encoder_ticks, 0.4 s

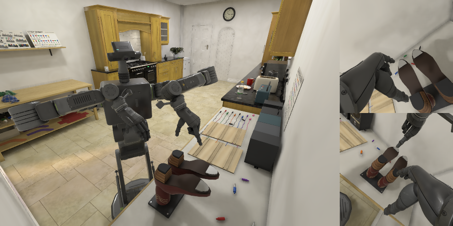R joints 101 33 -78 127 -101 75 -127, 338 1 367, 0 0 -100, 70 71 0, 96, tips 15 -12 123, 21 106 124, 4 107 125, -12 107 121, -28 104 102. L joints 122 42 -107 112 77 -93 101, 469 203 377, 1 -1 -100, -83 -56 0, 71, tips 15 12 123, 15 -105 124, 7 -43 74, -10 -40 66, -21 -39 60. Torso joints 392. Base. Camera 971 -72 778, -84 31 -44, 35 94 0
3198,2420,1158,3495,903,2899,604,96,15,-12,123,21,106,124,4,107,125,-12,107,121,-28,104,102,3432,2525,835,3328,2919,993,3196,71,15,12,123,15,-105,124,7,-43,74,-10,-40,66,-21,-39,60,392,0,0,2048

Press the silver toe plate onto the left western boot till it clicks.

done
